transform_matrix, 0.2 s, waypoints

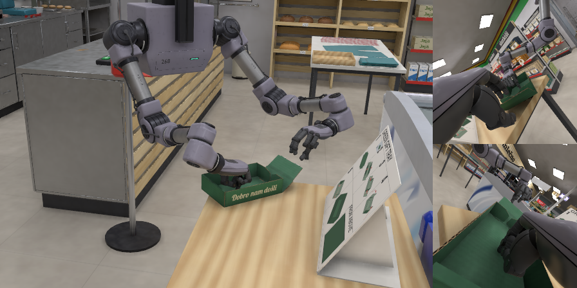R 538 -31 14, 7 33 -94, 3 94 33, 0, tips 21 44 80, 20 39 121, 5 44 75, -11 40 67, -27 37 59. L 530 218 85, 5 -59 -80, -6 80 -60, 41, tips 15 -19 124, 23 -75 126, 5 -75 125, -11 -40 66, -27 -38 60. Base. Camera 1658 -868 693, -78 51 -35, 54 84 3
right matrix: -0.997 0.033 0.066 0.538 0.053 0.943 0.328 -0.031 -0.052 0.330 -0.942 0.014; gripper: 0.000; thumb: 0.021 0.044 0.080; index: 0.020 0.039 0.121; middle: 0.005 0.044 0.075; ring: -0.011 0.040 0.067; little: -0.027 0.037 0.059
left matrix: -0.997 -0.062 0.050 0.530 -0.079 0.801 -0.594 0.218 -0.003 -0.596 -0.803 0.085; gripper: 0.041; thumb: 0.015 -0.019 0.124; index: 0.023 -0.075 0.126; middle: 0.005 -0.075 0.125; ring: -0.011 -0.040 0.066; little: -0.027 -0.038 0.060
base: 0.000 0.000 0.000

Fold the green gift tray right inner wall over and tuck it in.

right matrix: -0.997 0.034 0.062 0.535 0.052 0.944 0.325 -0.031 -0.048 0.328 -0.944 0.008; thumb: 0.022 0.043 0.081; index: 0.020 0.042 0.122; ring: -0.012 0.040 0.066
left matrix: -0.999 -0.042 0.027 0.527 -0.050 0.841 -0.538 0.204 0.000 -0.539 -0.842 0.047
